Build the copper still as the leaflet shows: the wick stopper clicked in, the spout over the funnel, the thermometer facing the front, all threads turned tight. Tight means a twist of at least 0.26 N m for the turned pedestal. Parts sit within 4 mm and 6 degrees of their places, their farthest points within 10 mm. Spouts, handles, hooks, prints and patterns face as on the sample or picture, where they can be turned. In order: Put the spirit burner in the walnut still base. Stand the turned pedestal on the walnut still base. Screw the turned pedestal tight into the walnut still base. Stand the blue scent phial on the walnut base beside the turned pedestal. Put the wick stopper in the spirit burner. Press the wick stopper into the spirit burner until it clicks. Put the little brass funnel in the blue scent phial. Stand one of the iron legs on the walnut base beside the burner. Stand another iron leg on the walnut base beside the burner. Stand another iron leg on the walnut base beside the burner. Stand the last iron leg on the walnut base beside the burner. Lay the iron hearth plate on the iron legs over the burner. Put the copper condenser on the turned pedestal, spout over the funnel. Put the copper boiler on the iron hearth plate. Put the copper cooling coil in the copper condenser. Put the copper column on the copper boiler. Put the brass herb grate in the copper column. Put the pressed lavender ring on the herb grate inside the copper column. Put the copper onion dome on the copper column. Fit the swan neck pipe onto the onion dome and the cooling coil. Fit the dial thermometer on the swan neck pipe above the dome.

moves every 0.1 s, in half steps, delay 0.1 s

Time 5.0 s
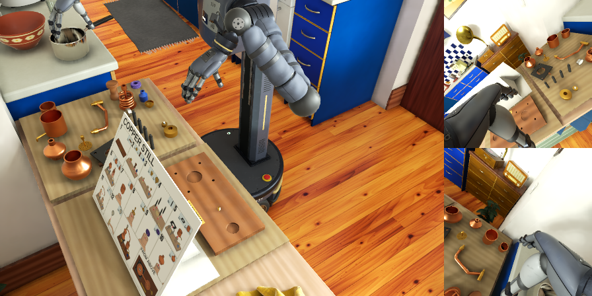C544 R377656553500600500413500451096t515488623i521606624m504606625r487607622l472604602e392640640 L486671490500600500587500550096t515512623i521394624m504394625r487393622l472396602e562679487

hold
R500496500 L500496500
R500486500e500486500 L500486500e500486500
R500472500e500472500 L500472500e500472500
R501460502e500462500 L501460502e500462500
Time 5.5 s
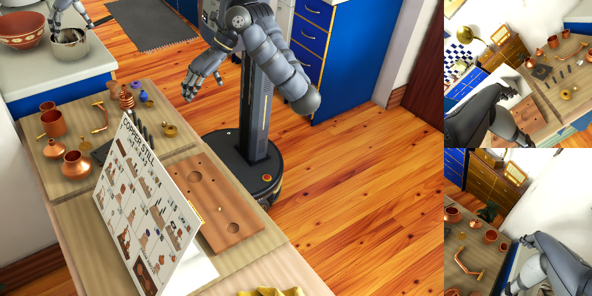C544 R377654553500600500413500451096t515488623i521606624m504606625r487607622l472604602e392639640 L486669490500600500587500550096t515512623i521394624m504394625r487393622l472396602e562678487

R501452502e502456499 L501452502e501452497
R500450500e502454499 L500452500e501450497
R500458500e500458500 L500458500e499456498
R500462500e500462500 L500460500e500460500
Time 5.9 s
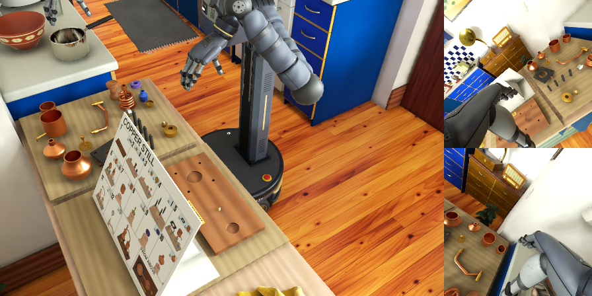C544 R377644553500600500413500451096t515488623i521606624m504606625r487607622l472604602e392629639 L486659490500600500587500550096t515512623i521394624m504394625r487393622l472396602e562668486

R500460500e500462500 L500460500e500460500
R500460500e500460500 L500460500e500460500
R501462502e500462500 L501464502e498464501
R501464502e500464500 L501464502e498464501
